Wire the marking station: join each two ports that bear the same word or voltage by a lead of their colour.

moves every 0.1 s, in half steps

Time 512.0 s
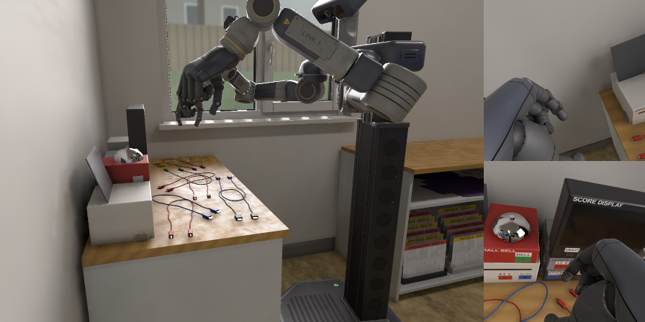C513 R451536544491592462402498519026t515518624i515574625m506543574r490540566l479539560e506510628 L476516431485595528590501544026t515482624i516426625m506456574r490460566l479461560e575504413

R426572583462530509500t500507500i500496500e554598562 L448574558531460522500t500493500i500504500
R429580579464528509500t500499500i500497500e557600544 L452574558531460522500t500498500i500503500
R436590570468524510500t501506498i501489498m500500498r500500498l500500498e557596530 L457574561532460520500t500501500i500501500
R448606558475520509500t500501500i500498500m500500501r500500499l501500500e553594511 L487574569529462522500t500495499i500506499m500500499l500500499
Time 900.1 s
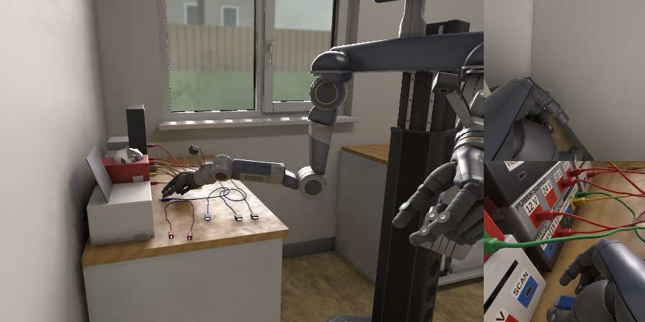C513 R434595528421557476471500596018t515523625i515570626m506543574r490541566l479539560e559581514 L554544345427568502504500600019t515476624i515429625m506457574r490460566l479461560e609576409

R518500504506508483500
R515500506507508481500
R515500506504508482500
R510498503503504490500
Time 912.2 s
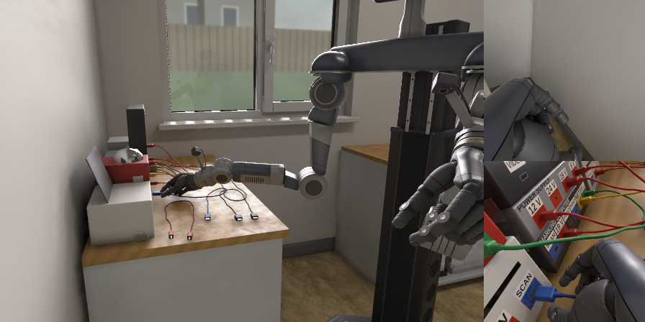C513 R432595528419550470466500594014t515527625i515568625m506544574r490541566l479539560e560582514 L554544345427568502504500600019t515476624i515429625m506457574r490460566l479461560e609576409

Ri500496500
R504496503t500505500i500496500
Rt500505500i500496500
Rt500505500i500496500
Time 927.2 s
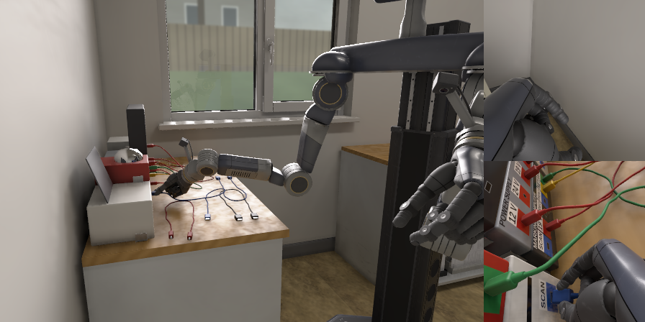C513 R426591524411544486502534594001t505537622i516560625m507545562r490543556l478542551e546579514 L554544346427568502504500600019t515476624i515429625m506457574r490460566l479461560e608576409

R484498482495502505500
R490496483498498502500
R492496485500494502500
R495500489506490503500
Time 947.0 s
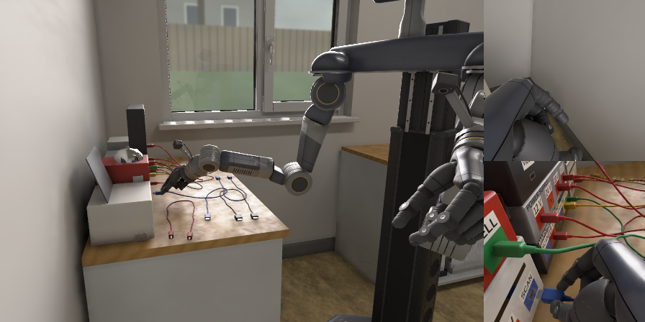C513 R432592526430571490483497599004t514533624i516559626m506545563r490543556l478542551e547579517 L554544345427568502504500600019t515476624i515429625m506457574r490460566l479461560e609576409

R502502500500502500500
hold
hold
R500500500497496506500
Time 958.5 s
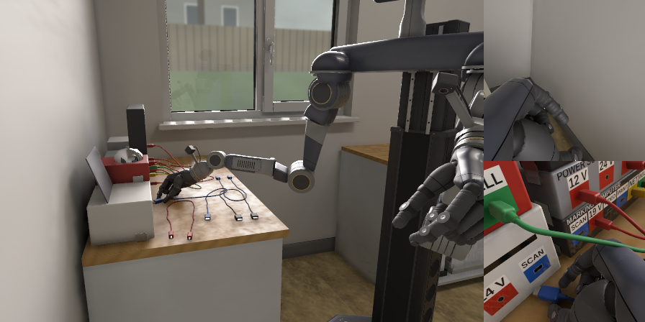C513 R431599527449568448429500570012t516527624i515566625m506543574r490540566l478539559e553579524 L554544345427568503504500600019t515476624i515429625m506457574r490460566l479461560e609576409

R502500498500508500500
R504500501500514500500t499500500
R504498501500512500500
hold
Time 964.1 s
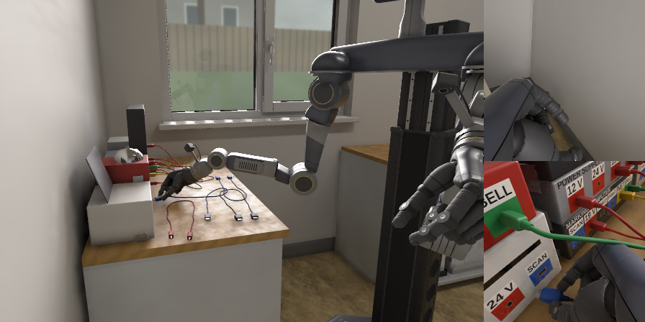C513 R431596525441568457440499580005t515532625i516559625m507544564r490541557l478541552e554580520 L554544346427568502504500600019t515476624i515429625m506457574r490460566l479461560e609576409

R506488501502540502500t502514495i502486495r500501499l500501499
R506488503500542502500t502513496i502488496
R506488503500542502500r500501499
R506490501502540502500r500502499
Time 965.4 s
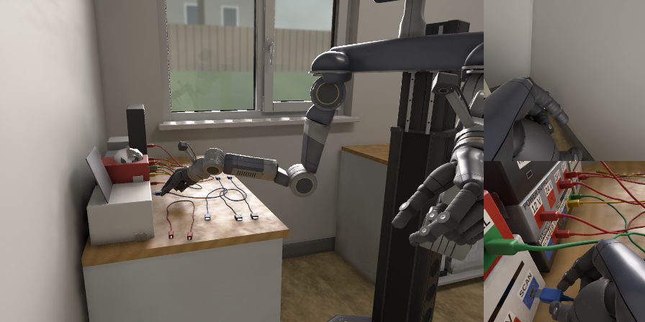C513 R432593527426565484479500598006t515532624i516559625m507545563r490543556l478542551e551580516 L554544345427568502504500600019t515476624i515429625m506457574r490460566l479461560e609576409

hold
hold
R498498498
R496498497502500500500
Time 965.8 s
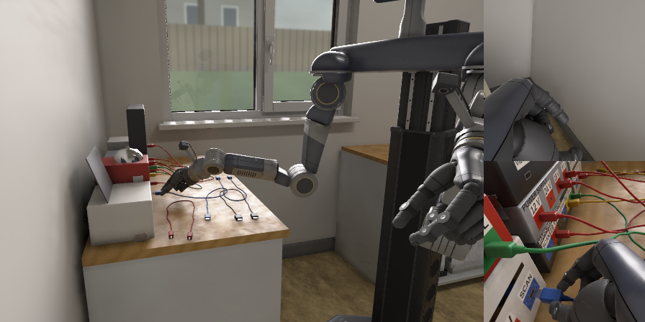C513 R432592527426565484479500598006t515532624i516559625m507545563r490543556l478542551e551580516 L554544345427568502504500600019t515476624i515429625m506457574r490460566l479461560e609576409

R497496495
R497498495
R494500497
R492500499
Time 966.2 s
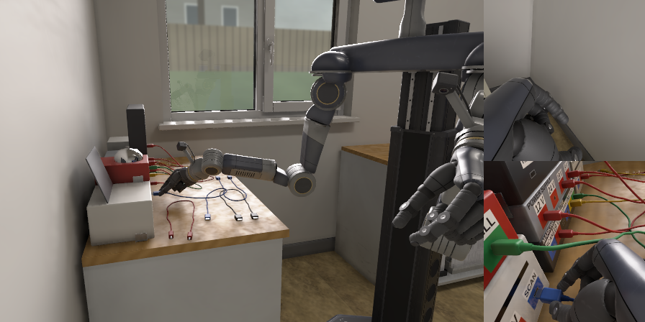C513 R430593526426565484479500598006t515532624i516559625m507545563r490543556l478542551e550580516 L554544345427568502504500600019t515476624i515429625m506457574r490460566l479461560e609576409

R494498499498502502500
R494498497494504499500t502515496i503485495
R493498495488506498500t503517494i503482493
R493500495482506498500t504520493i504479492
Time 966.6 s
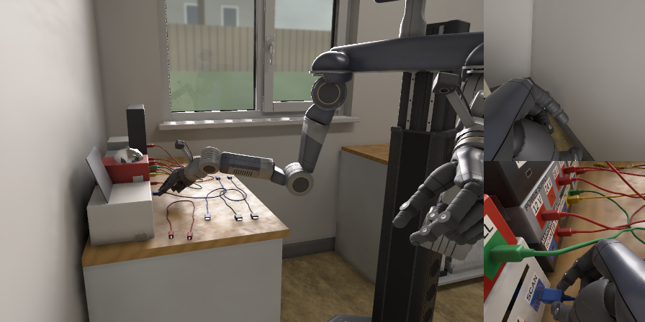C513 R430593526426565483483506598005t513532624i516559625m507545563r490543556l478542551e548579516 L555544346427568503504500600019t515476624i515429625m506457574r490460566l479461560e609576409

R491500495484504496500t504523492i504477490
R491498495490502497500t505525491i505474489
R493498493494500499500t505527489i503471486
hold
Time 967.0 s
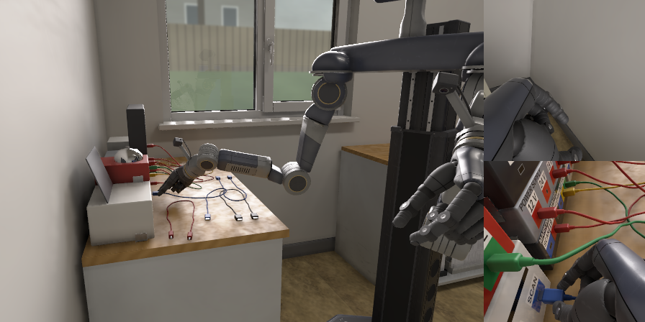C513 R429593526427565480486513598004t511534624i516560626m507545563r490543556l478542551e546578517 L554544346427568503504500600019t515476624i515429625m506457574r490460566l479461560e609576409

hold
Ri504471486
hold
R493498491497498504500t507531487i505466483
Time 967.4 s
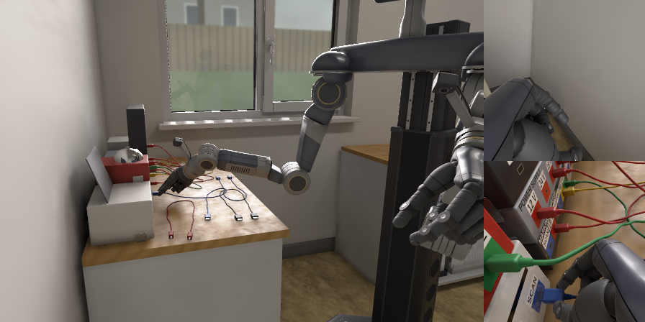C513 R429593526427565480486513598003t511534623i517560626m507545563r490543556l478542551e546578517 L554544346427568502504500600019t515476624i515429625m506457574r490460566l479461560e609576409

R491496489491502509500t509536482i507462478
R490496485482506514500t509537482i508461478
R486496482479506517500i508460477
R485498480481506518500t510536482
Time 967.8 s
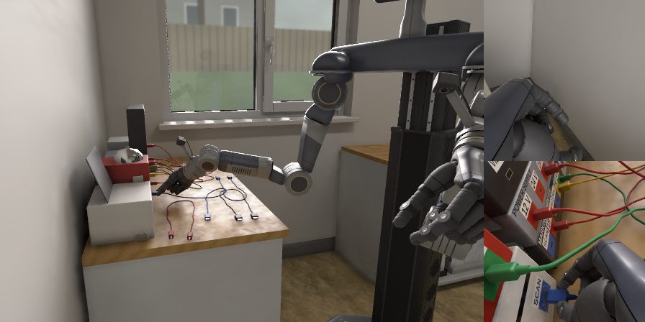C513 R428592525420555478490524597002t506536623i516560626m507545563r490543556l478542551e547579516 L555544346427568502504500600019t515476624i515429625m506457574r490460566l479461560e609576409

R486500482484508516500
R487498480488506513500
R484496482491504509500
R484496484495502503500
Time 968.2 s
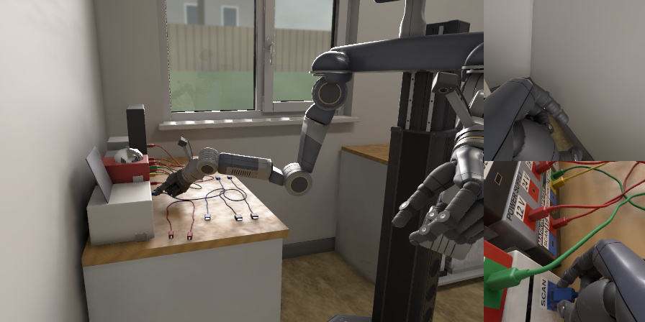C513 R426592524415548479494531595001t505538622i517561626m507545563r490543556l478542551e547579515 L554544346427568502504500600019t515476624i515429625m506457574r490460566l479461560e609576409

R490496485
hold
R494498485498496502500
hold
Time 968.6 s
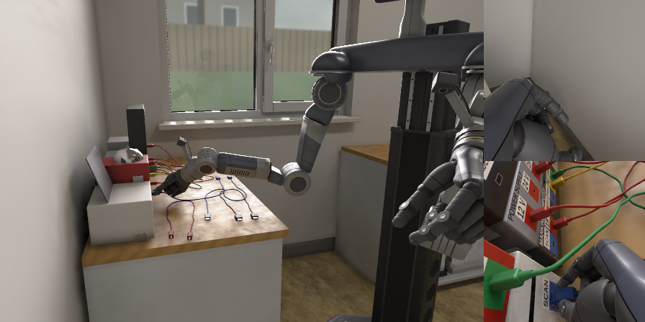C513 R425591524415548480495531595000t506538622i517562626m507545563r490543556l478542551e546578515 L554544346427568502504500600019t515476624i515429625m506457574r490460566l479461560e608576409

hold
hold
R499498494500498502500
R500498500t512524490i505467484m500500502r500499502l500499501
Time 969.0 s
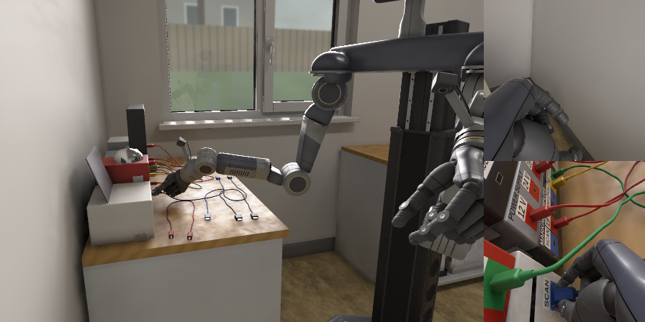C513 R425592524414548480495531595000t505538622i517562626m507545563r490543556l478542551e545578515 L554544346427568502504500600019t515476624i515429625m506457574r490460566l479461560e609576409

R502498502500500500500t510505499i501487495m499499507r500499504l500499503
Rt510491502i499503499m499499506r500497507l501497506
Rt510490502i498506499m500499508r500498508l501498507
Rt509491502i498506500m500500505
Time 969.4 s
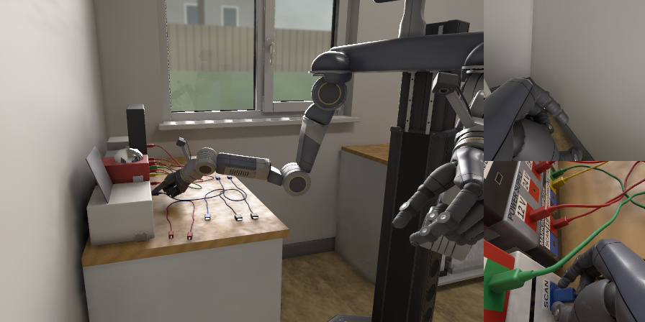C513 R425592524415548480495531595008t513531623i515565625m506543571r490540564l479539558e545578515 L554544345427568502503500600019t515476624i515429625m506457574r490460566l479461560e609576409

Rt506492502i498504500m500499503r499501504l500500503
R500498500t506492501i500501500m500500502r500500502
Rt505493501i500499500r500500501
R500496500t505493501
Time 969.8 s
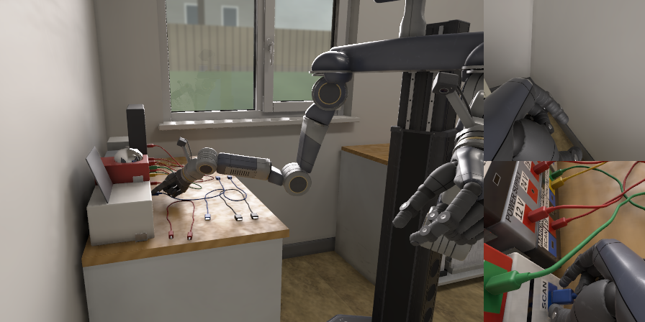C513 R425592525415548480495531595013t515528624i515567625m507543574r490540566l479539559e546579515 L554544346427568502504500600019t515476624i515429625m506457574r490460566l479461560e609576409

R504496501502498502500
R510500501512492504500
R518504504524484505500
R521506507529478506500t499501500
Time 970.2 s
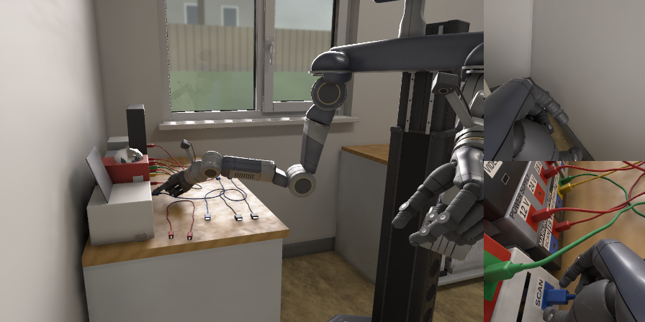C513 R428593525415548478486519597018t519522625i515567625m507543574r490540566l479539559e550580515 L554544345427568502504500600019t515476624i515429625m506457574r490460566l479461560e609576409

R523506507529478506500t496504500
R522504505527480506500
R516504504522484505500
R510500503512492504500t499502500
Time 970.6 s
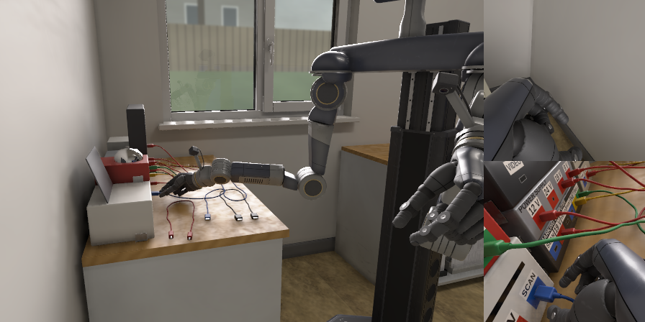C513 R431594526417550476472501596014t515526625i515567625m507543574r490540566l479539559e558582513 L554544345427568502504500600019t515476624i515429625m506457574r490460566l479461560e609576409

R504500503504498501500
hold
R502498500
Rt500505500i500495500
R501496496500508500500t500506500
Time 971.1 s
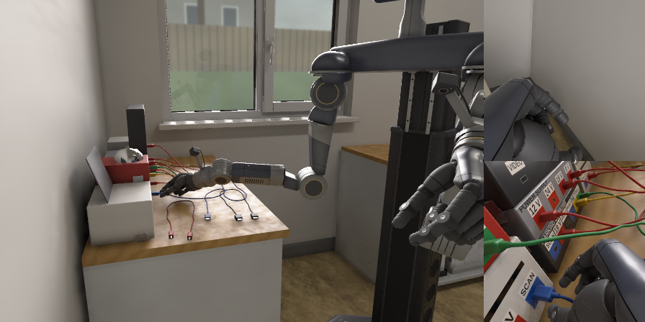C513 R432594526417550476472500596011t515528625i515566626m507543574r490540566l479539559e559582513 L554544345427568502504500600019t515476624i515429625m506457574r490460566l479461560e609576409

R499496496500514500500t500506500i501494500
R499494496t500506500i501494500
Rt500502499i500498499
R502498500500500502500t501506498i501494498m500500499r500500499l500500499
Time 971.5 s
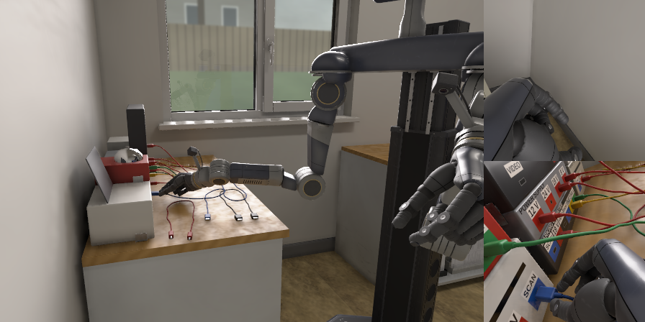C513 R431593526416550481478500598001t515535625i516559626m507543574r490540566l479539559e557581513 L554544345427568503504500600019t515476624i515429625m506457574r490460566l479461560e609576409

Rt501510497i502490497m500500497r500500497l501500497
Rt500507499i501494499
R500498500t500503500i500497500m500500497r500500497
R496498497498502500500t500503499m500500497r500500497l500500498
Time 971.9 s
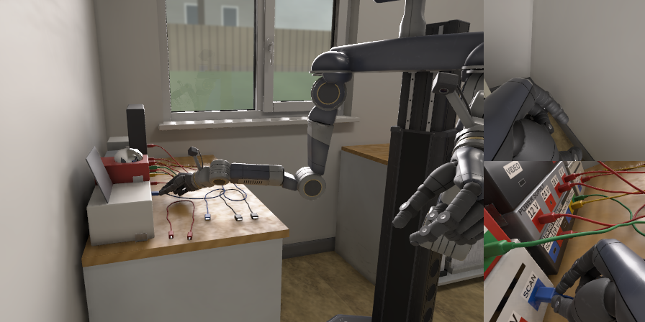C513 R431593526415549481478500598000t515539624i516556625m507543571r490540563l479539557e558581513 L554544345427568502504500600019t515476624i515429625m506457574r490460566l479461560e609576409

R492498497494504499500t500504499i500496499m500500497r500500497
R489496494492504499500m500500497l500501498
R485494490492504499500t501504499i501495499m500500497r500501498
R484494488492504499500l500501499
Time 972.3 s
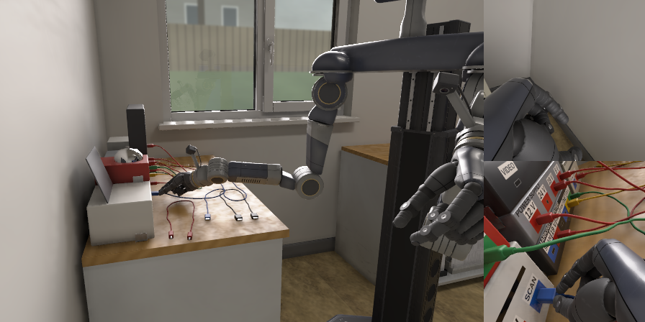C513 R430593526415550482482505598000t513540624i516557625m507544568r490540560l479540554e555581513 L555544346427568503504500600019t515476624i515429625m506457574r490460566l479461560e609576409

R484496488492502499500i501495498l500501499
R484498488t503502500
Rt503501500i501496499m500500501l500500501
Rt503501500i501495499r499500501
Rt503504499i501491498r499501500
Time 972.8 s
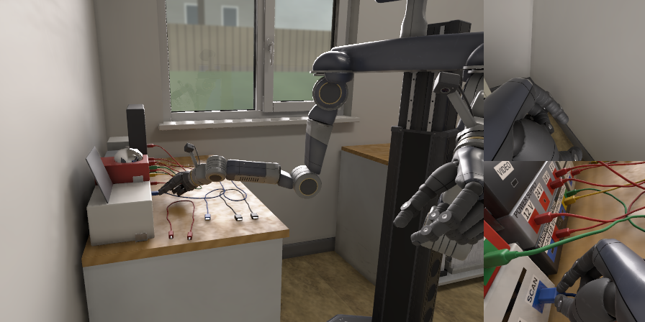C513 R430592525415550483485508598000t512542623i516558626m507544567r490541560l478540555e554581514 L555544346427568503504500600019t515476624i515429625m506457574r490460566l479461560e609576409

R485498490i501492497m500500499l500500499
R493498495500498502500t503498500i500497498m500500501r500500501l501500500
R500498498500500502500t503487501i500507499m500501503r500498503l500500502
R502498498t503480502i499513500m500500504r500499505l500500502
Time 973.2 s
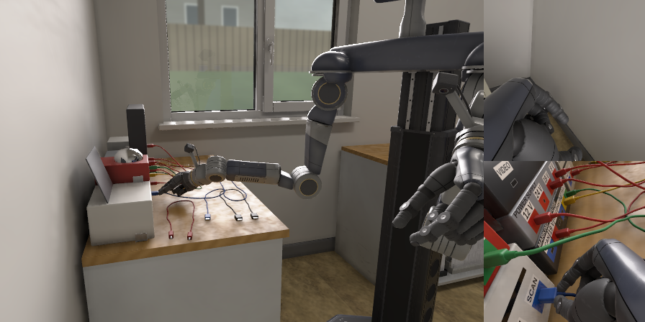C513 R430592525415550483485508599001t514536623i516560625m507544569r490540562l478540556e554581513 L554544345427568502503500600019t515476624i515429625m506457574r490460566l479461560e609576409

R504494499t502480502i499515501m499501504r500499505
R512488504i499514501r500500502l500500502
R523482507t500496500i500505500m500500502r500500502
R547472510i500500499
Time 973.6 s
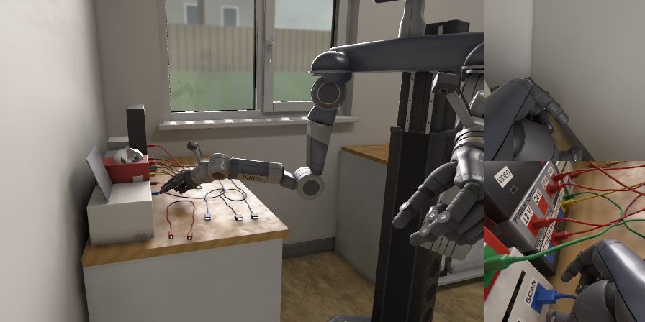C513 R434590526415550483485508598024t515521625i515574625m506544573r490540566l478540558e556581513 L554544345427568502503500600019t515476624i515429625m506457574r490460566l479461560e609576409

R565458511500498500500i500498500m500499501l501500501
R561436496500492498500m500499501
R541414481500484498500
R504398472503476496500i500499500m500500501l500499501e467496520
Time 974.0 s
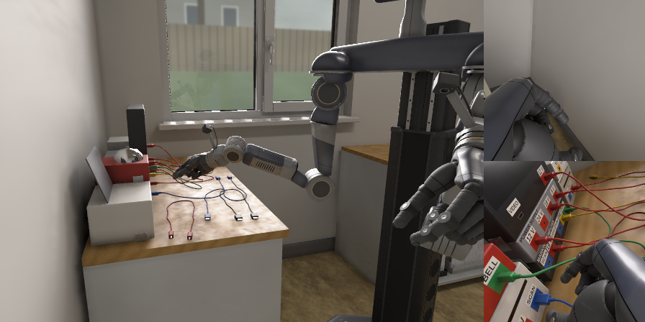C513 R444574524417551476477508597022t515521625i515573626m506543574r490540566l479540558e564582511 L555544345427568502504500600019t515476624i515429625m506457574r490460566l479461560e609576409

R472390468505470497500e422488536
R460386468505466497500
R464390465503464496500
R486422466505456497500
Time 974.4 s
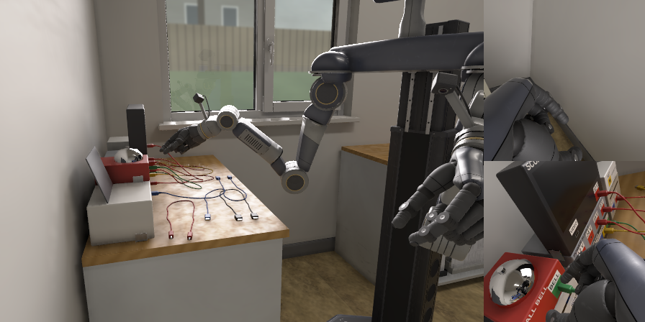C513 R437551516428554457453506588022t515521625i515573625m506544574r490540566l478539559e545578519 L554544345427568503504500600019t515476624i515429625m506457574r490460566l479461560e609576409

R511460467506448497500
R524484471508446497500
R528494472508446499500
R530498472506446499500e500494528
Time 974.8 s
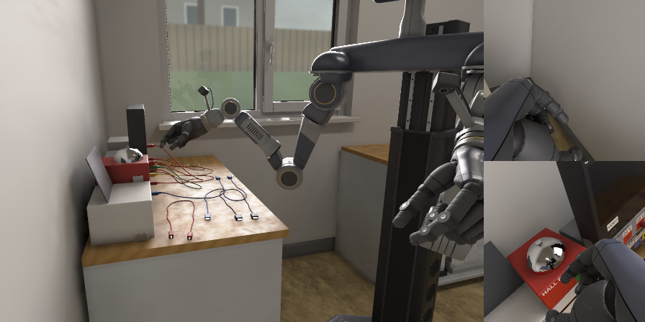C513 R443549508451559436422503563022t515521625i515573625m506544574r490540566l478539559e542576524 L554544346427568502504500600019t515476624i515429625m506457574r490460566l479461560e609576409

R530498472506446497500
R530498470508446497500
R534504470508446499500
R551530479508450499500
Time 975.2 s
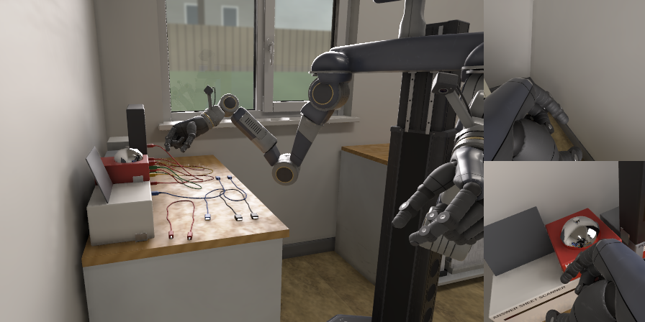C513 R451550502480564426404502527022t515521625i515573625m506544574r490540566l478539559e541574529 L554544346427568502504500600019t515476624i515429625m506457574r490460566l479461560e608576409

R570560487506456501500
R581578495504460501500
R583582499504464501500
R571572499504472501500
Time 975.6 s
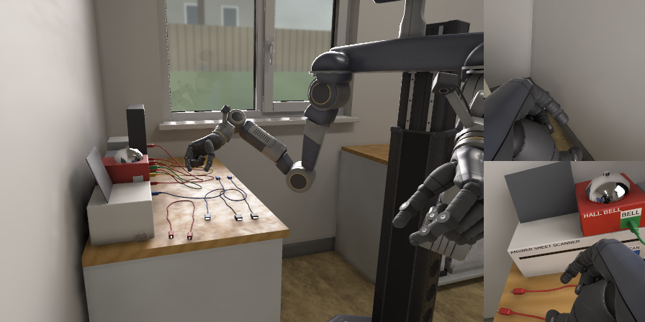C513 R468567501501566425400501499022t515521625i515573625m506544574r490540566l478539559e553579524 L554544346427568502504500600019t515476624i515429625m506457574r490460566l479461560e608576409

R555556497504478503500
R536538499504484501500
R522522501502490500500
R512510502
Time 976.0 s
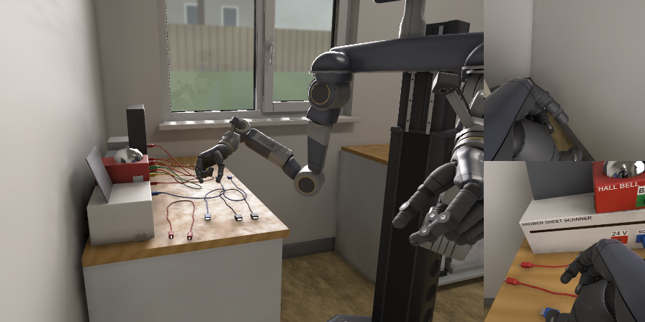C513 R476574500508568427401500489022t515521625i515573625m506544574r490540566l478539559e559581519 L554544345427568502504500600019t515476624i515429625m506457574r490460566l479461560e608576409

hold
R502498500
hold
B500501500
B504507498
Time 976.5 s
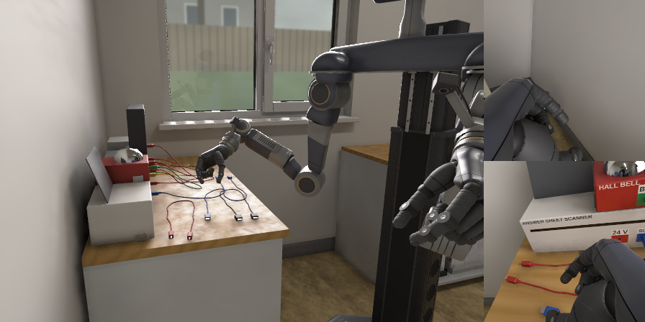C513 R476575500508568427401500489022t515521625i515573625m506544574r490540566l478539559e559581519 L554544345427568502504500600019t515476624i515429625m506457574r490460566l479461560e608576408

B508517496
B511522495
R505496491502500500500 B508516497
hold
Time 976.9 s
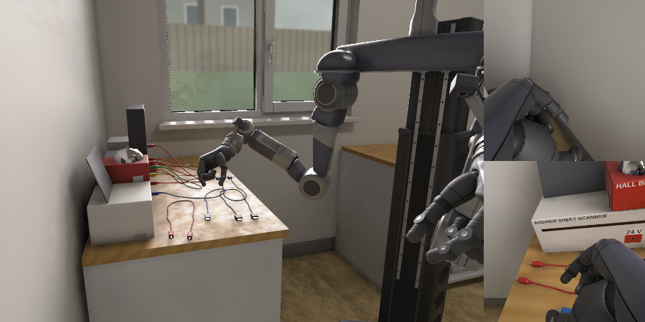C513 R478574492507568427400500490022t515521625i515573625m506544574r490540566l478539559e561581512 L555545336427568504505499600019t515476624i515429625m506457574r490460566l479461560e609576400

hold
R498502516
hold
hold
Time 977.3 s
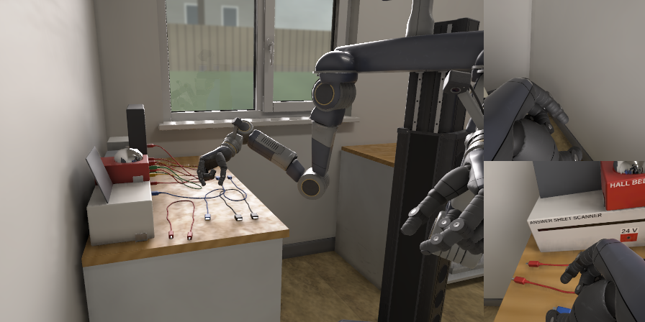C513 R477575495507568427400500490022t515521625i515573625m506544574r490540566l478539559e561581512 L554544339427568503505500600019t515476624i515429625m506457574r490460566l479461560e609576401

hold
hold
hold
hold
